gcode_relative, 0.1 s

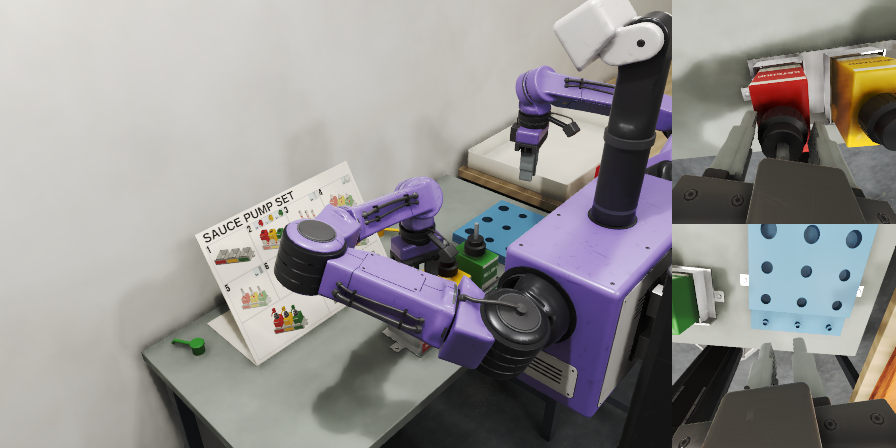R 385 -350 220, 0 0 -100, 26 -97 0, 20. L 386 51 126, 0 0 -100, -33 -94 0, 55. Base. Camera -245 817 925, 63 -56 -54, -69 -72 -7

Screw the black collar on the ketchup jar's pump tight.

T2 G91 G1 X0.0 Y0.0 Z0.0 A0.0 B0.0 C0.0 S43.4
